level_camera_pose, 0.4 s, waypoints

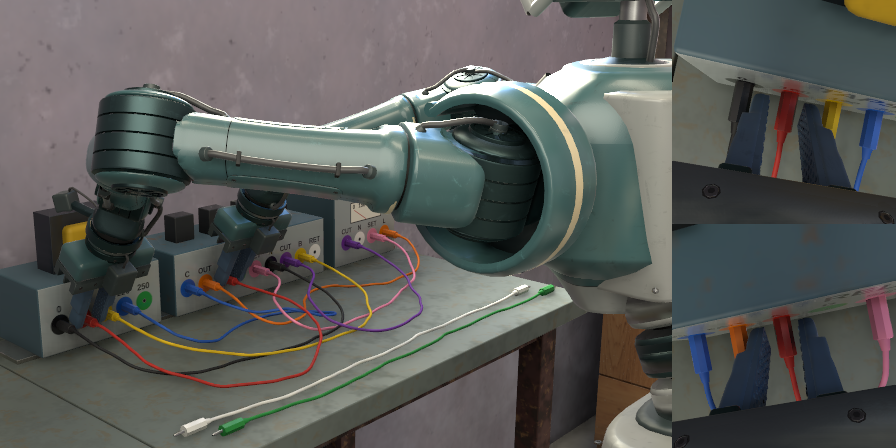R -159 416 1347, -37 87 32, 68 2 73, 23. L -325 416 1168, -37 86 34, 68 0 73, 23. Base. Camera 1253, 0 24 97, 100 0 0
R460604587463587532568502573023 L419604542463586534568500573023 B500500500

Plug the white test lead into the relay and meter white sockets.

R465597585467587536576502565023 L422598539460586530560500580023
